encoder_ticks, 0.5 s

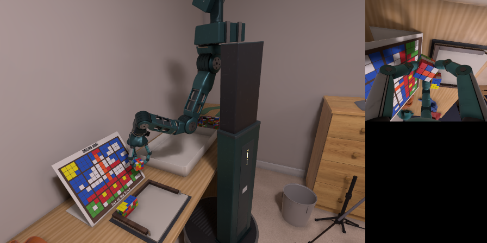R joints -87 25 95 -40 -107 -102, 163 449 929, -3 15 -99, -100 7 4, 43, tips 0 -28 152, 26 15 152, -27 16 152. Torso joints 723. Base. Camera -584 768 1443, 71 -60 -38, -66 -75 -7
1055,2329,3127,1594,827,885,43,0,-28,152,26,15,152,-27,16,152,723,0,0,2048

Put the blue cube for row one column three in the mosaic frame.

959,2470,2812,1688,968,827,29,0,-18,148,10,8,146,-11,8,146,723,0,0,2048
